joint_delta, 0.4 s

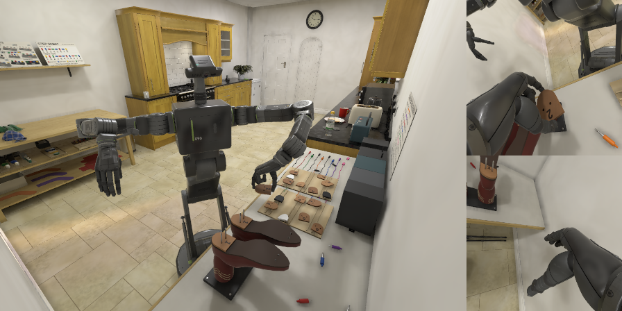R joints 99 108 -81 136 -98 71 -150, 299 -399 326, 0 0 -100, 100 1 0, 96, tips 15 -12 123, 21 106 124, 4 106 125, -13 107 122, -28 104 102. L joints 105 46 -113 94 138 -68 -98, 418 158 255, 14 -10 -99, 61 79 1, 45, tips 15 -6 124, 15 -87 125, 6 -45 63, -10 -43 56, -22 -42 51. Torso joints 396. Base. Camera 1094 -216 778, -85 30 -44, 34 94 0

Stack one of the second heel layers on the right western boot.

R500500500500501500500500 L451257578214540351383485t501490500i501510500m500500500r500500500l500500500
